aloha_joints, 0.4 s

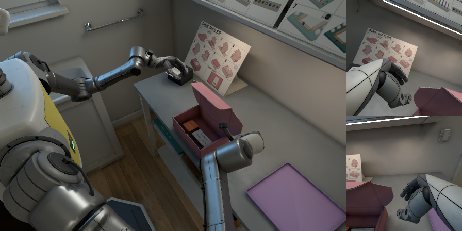R joints 31 63 -48 120 28 -47 101, 645 -218 982, 18 60 -78, 96 -28 1, 32, tips 15 27 134, 25 75 135, 7 75 136, -11 76 131. L joints 17 37 -15 116 36 -54 77, 678 228 1003, 30 -76 -58, -93 -36 0, 33, tips 15 -26 134, 25 -75 135, 7 -75 136, -11 -75 131. Torso joints 773. Base. Camera 212 -545 1637, 32 63 -71, 86 -51 -7
[0.300, 0.651, -0.264, 2.016, 0.620, -0.934, 1.342, 0.31, 0.015, -0.026, 0.134, 0.025, -0.075, 0.135, 0.007, -0.075, 0.136, -0.011, -0.075, 0.131, 0.546, 1.096, -0.830, 2.100, 0.489, -0.826, 1.757, 0.31, 0.015, 0.027, 0.134, 0.025, 0.075, 0.135, 0.007, 0.075, 0.136, -0.011, 0.076, 0.131, 0.773, 0.000, 0.000, 0.000]

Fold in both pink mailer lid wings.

[0.300, 0.651, -0.264, 2.016, 0.619, -0.935, 1.342, 0.31, 0.014, -0.026, 0.134, 0.024, -0.074, 0.135, 0.007, -0.074, 0.135, -0.011, -0.075, 0.131, 0.407, 1.010, -0.664, 2.033, 0.398, -0.662, 1.885, 0.31, 0.014, 0.026, 0.134, 0.025, 0.074, 0.136, 0.007, 0.075, 0.135, -0.011, 0.075, 0.131, 0.773, 0.000, 0.000, 0.000]
